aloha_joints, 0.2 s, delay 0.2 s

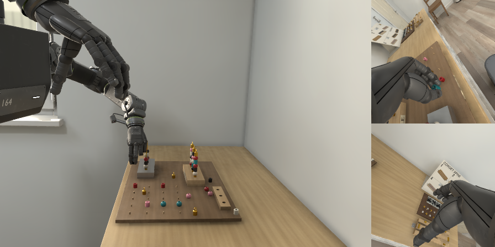R joints 142 81 -117 128 -96 79 -133, 434 -308 378, 0 0 -100, 100 0 0, 81, tips 13 -10 103, 18 89 104, 3 90 105, -11 90 102, -24 88 86. L joints 15 77 -42 126 -96 45 145, 352 227 89, 0 0 -100, -34 94 0, 6, tips 13 -29 105, 20 -47 105, 5 -50 105, -8 -35 51, -18 -33 47. Torso joints 813. Base. Camera 608 -710 416, -8 98 -20, 100 9 3
[0.269, 1.344, -0.735, 2.202, -1.667, 0.780, 2.524, 0.08, 0.013, -0.029, 0.105, 0.020, -0.047, 0.105, 0.005, -0.050, 0.105, -0.008, -0.035, 0.051, -0.018, -0.033, 0.047, 2.472, 1.409, -2.044, 2.228, -1.673, 1.371, -2.322, 1.00, 0.013, -0.010, 0.103, 0.018, 0.089, 0.104, 0.003, 0.090, 0.105, -0.011, 0.090, 0.102, -0.024, 0.088, 0.086, 0.813, 0.000, 0.000, 0.000]

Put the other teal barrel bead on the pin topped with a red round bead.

[0.348, 1.471, -0.621, 2.129, -1.342, 0.890, 2.339, 0.00, 0.013, -0.035, 0.103, 0.019, -0.045, 0.104, 0.005, -0.047, 0.104, -0.008, -0.035, 0.051, -0.018, -0.033, 0.047, 2.472, 1.408, -2.044, 2.227, -1.673, 1.371, -2.322, 1.00, 0.013, -0.010, 0.103, 0.018, 0.089, 0.104, 0.003, 0.090, 0.105, -0.011, 0.090, 0.102, -0.024, 0.088, 0.086, 0.813, 0.000, 0.000, 0.000]
